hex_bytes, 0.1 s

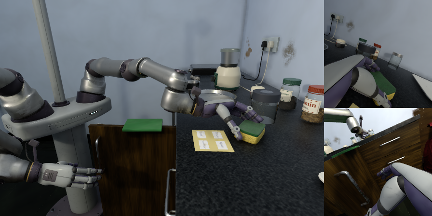R -296 455 577, 40 53 75, 89 -2 -46, 106, tips 16 -13 135, 28 115 137, 5 116 137, -18 116 134. L 260 257 516, 60 49 -63, -78 21 -58, 90, tips 17 2 138, 27 -103 139, 5 -106 138, -17 -104 134. Camera 1129, -1 34 94, 100 2 0

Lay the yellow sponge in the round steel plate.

8008008008008008000008008008008008008008008008008008008008008008008008008003BC8008008008087E17FF8008008007F87E4800
